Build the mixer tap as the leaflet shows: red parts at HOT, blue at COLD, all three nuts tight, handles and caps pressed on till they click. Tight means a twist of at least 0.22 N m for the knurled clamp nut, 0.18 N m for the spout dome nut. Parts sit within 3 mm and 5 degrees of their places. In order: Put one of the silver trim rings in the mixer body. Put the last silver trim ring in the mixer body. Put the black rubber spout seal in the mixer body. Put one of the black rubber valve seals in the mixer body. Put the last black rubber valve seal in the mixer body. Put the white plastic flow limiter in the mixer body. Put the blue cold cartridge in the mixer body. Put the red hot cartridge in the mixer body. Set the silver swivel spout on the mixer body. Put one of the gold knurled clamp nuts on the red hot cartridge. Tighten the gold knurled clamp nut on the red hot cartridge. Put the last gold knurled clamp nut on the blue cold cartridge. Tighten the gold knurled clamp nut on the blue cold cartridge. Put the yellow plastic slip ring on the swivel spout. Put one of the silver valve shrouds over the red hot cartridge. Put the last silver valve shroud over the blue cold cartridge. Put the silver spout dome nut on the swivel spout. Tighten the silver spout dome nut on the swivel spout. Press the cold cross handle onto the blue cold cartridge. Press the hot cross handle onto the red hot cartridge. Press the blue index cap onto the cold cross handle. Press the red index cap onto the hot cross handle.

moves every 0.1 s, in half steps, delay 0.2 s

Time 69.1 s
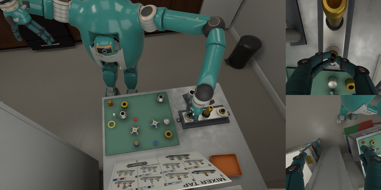C560 R379621393500600501599500488126t500425646i512574647m488574647e323592432 L564699336504600505514505401010t500513646i512487646m488486647e576616403

hold
L500504500
hold
Li500503499m500506498
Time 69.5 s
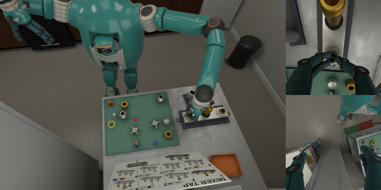C560 R379621393500600501599500488126t500425646i512574647m488574647e323592433 L564699336504600505514505401010t500513646i512487646m488486647e576617402

hold
Lt500497499i500501500m500503499
Lt500501500i500501500m500501500
Lt500502500i500499500m500498500
Lt500503500i500497500m500497500
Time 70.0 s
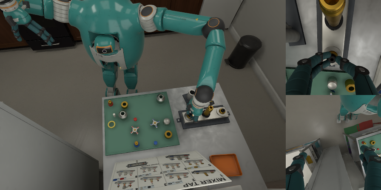C560 R379621393500600501599500488126t500425646i512574647m488574647e323592432 L564700336504600505514505401010t500513646i512486646m488486647e576617402

Lt500503500i500496500m500495500
Lt500503500i500495500
Li500497500m500496500
Lt500503500i500499500
